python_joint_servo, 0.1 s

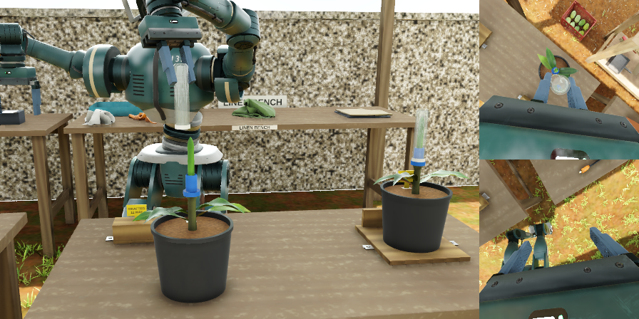R joints -3 109 17 124 -67 91 -143, 325 -354 315, 0 0 -100, 0 -100 0, 110. L joints 115 16 -99 46 -96 97 -111, 648 224 434, 32 31 -90, 68 -73 -1, 29. Torso joints 373. Base. Camera 1563 490 493, -96 -16 -23, -16 99 0
right.servo_j([-0.057, 1.896, 0.304, 2.158, -1.168, 1.585, -2.492])
right.gripper.move(0.110)
left.servo_j([2.014, 0.271, -1.733, 0.802, -1.675, 1.699, -1.938])
left.gripper.move(0.029)
torso.move(0.373)
base.move(0.000, 0.000, 0.000)

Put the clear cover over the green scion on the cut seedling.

left.servo_j([2.009, 0.265, -1.735, 0.776, -1.678, 1.692, -1.957])
left.gripper.move(0.026)
